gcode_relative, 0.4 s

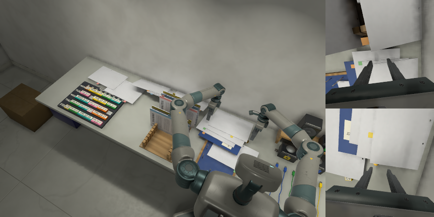R 700 -15 67, -13 0 -99, 99 -2 -13, 54. L 706 316 69, -13 0 -99, 99 -2 -13, 54. Base. Camera -357 149 1387, 56 30 -77, 49 -87 2

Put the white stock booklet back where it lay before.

T1 G91 G1 X-2.5 Y-0.4 Z-25.0 A0.3 B0.4 C-0.5 S54.0
T2 G91 G1 X-2.4 Y-1.7 Z-25.5 A-0.1 B0.1 C0.5 S53.9
